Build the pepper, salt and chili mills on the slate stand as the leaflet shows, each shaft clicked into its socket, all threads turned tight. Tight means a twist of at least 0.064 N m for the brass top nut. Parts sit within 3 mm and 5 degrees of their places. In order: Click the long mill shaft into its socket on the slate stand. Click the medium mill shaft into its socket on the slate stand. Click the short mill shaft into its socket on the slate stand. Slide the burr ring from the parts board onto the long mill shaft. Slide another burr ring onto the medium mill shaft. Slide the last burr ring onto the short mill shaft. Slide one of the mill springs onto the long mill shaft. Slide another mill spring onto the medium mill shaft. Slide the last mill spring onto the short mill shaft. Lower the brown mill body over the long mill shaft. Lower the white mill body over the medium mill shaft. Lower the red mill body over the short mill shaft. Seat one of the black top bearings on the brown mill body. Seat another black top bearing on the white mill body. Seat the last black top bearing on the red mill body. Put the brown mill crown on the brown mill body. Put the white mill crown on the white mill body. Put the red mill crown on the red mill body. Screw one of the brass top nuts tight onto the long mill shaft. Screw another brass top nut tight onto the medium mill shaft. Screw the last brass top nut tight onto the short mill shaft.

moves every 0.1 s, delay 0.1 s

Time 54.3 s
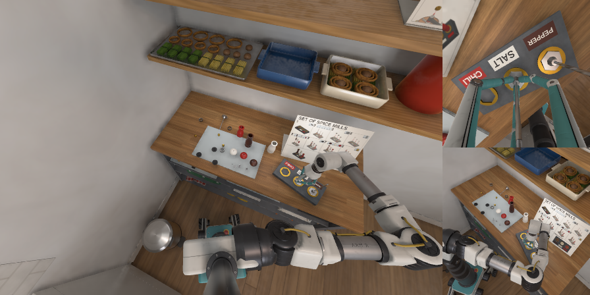C561 R617740322499600500478500402012t500487699i511506699m490506699e640643239

R499512499
R499516499t500514496i479488491m519486491
R499519499t500516495i479489492m519488492
R500519499
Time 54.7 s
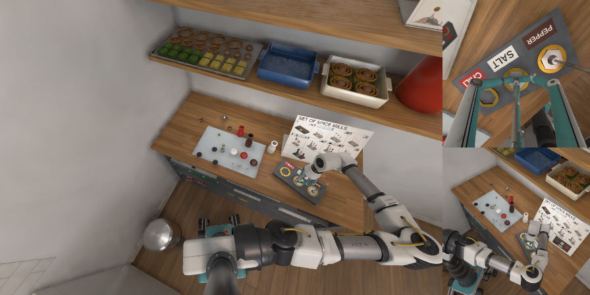C561 R618741323499600501475501403012t500487698i511506698m491507698e641644240

hold
hold
R500513499t500514495i481489493m518488493
R499508499t500512496i483491494m515489494
